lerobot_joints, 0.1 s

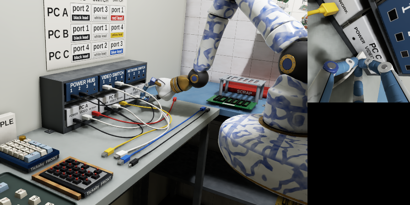R joints 31 49 10 122 -26 -51 57, 621 -128 42, 89 4 -46, 27 -85 45, 3, tips 0 -9 146, 4 3 144, -12 6 149. Torso joints 511. Base. Camera -35 862 383, 50 -82 -29, -84 -54 6
{"j1.pos": 31.3, "j2.pos": 48.7, "j3.pos": 10.2, "j4.pos": 122.2, "j5.pos": -26.1, "j6.pos": -50.8, "j7.pos": 56.8, "grip.pos": 2, "thumb_x.pos": 0.0, "thumb_y.pos": -9.0, "thumb_z.pos": 146.2, "index_x.pos": 4.1, "index_y.pos": 3.5, "index_z.pos": 143.6, "middle_x.pos": -12.5, "middle_y.pos": 5.8, "middle_z.pos": 148.9, "t1.pos": 511.1, "forward.pos": 0.0, "left.pos": 0.0, "turn_left.pos": 0.0}

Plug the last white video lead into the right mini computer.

{"j1.pos": 31.5, "j2.pos": 48.9, "j3.pos": 10.2, "j4.pos": 122.6, "j5.pos": -26.6, "j6.pos": -51.7, "j7.pos": 56.6, "grip.pos": 9, "thumb_x.pos": 0.0, "thumb_y.pos": -18.0, "thumb_z.pos": 146.2, "index_x.pos": 16.1, "index_y.pos": 9.5, "index_z.pos": 145.6, "middle_x.pos": -15.5, "middle_y.pos": 8.8, "middle_z.pos": 145.9, "t1.pos": 511.0, "forward.pos": 0.0, "left.pos": 0.0, "turn_left.pos": 0.0}
